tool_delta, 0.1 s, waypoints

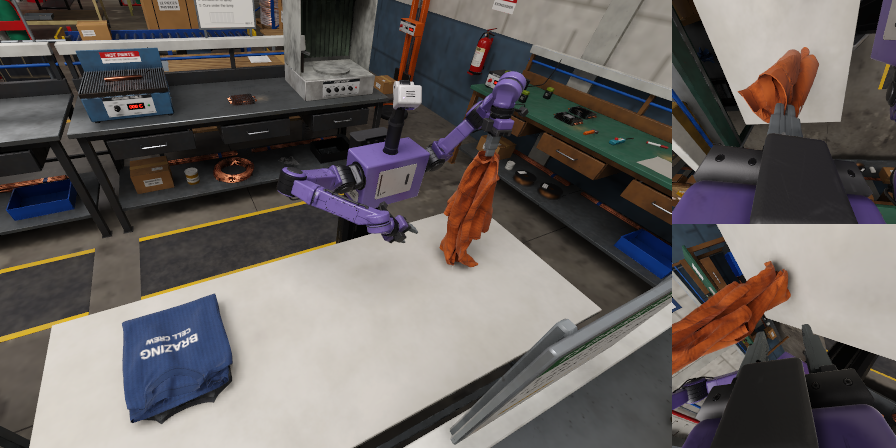R 328 814 859, 68 62 40, -64 77 -10, 50. L 568 520 985, 5 99 -11, -10 12 99, 3. Base. Camera 1909, 5 67 74, 100 -7 0

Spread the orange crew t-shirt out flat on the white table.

R501496511516500527500 L500500498501500493497 B500500501
